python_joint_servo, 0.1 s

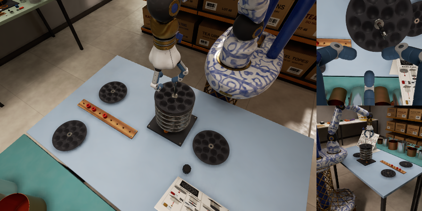R joints 30 15 11 101 -3 65 -80, 457 -154 1098, -2 1 -100, 48 88 0, 43, tips 0 -30 133, 26 15 133, -25 15 133. Torso joints 582. Base. Camera 798 46 1515, -48 -33 -82, -53 85 -3
arm.servo_j([0.527, 0.270, 0.187, 1.757, -0.051, 1.138, -1.397])
arm.gripper.move(0.043)
arm.move_thumb(0.000, -0.030, 0.133)
arm.move_index(0.026, 0.015, 0.133)
arm.move_middle(-0.025, 0.015, 0.133)
torso.move(0.582)
base.move(0.000, 0.000, 0.000)

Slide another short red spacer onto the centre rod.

arm.servo_j([0.511, 0.383, 0.160, 1.737, -0.068, 1.036, -1.296])
arm.move_middle(-0.025, 0.014, 0.133)
